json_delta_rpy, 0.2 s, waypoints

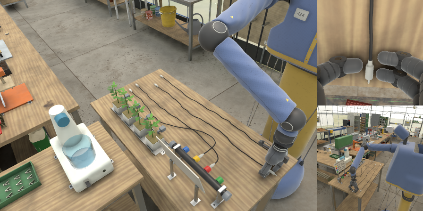R 573 229 851, 0 0 -100, -100 -3 0, 21, tips 0 -23 158, 15 21 159, -15 21 159. Base. Camera 1276 453 1849, -38 -63 -67, -81 58 -8

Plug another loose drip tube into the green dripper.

{"arm": {"position": {"x": -0.8, "y": 0.1, "z": -1.6}, "grip": 0.05, "thumb": {"thumb_x": 0.0, "thumb_y": 9.0, "thumb_z": -4.1}, "index": {"index_x": 0.0, "index_y": -7.6, "index_z": -3.1}, "middle": {"middle_x": 0.0, "middle_y": -8.1, "middle_z": -3.1}}, "base": {"forward": 0.1, "left": 0.0, "turn_left": 0.0}}
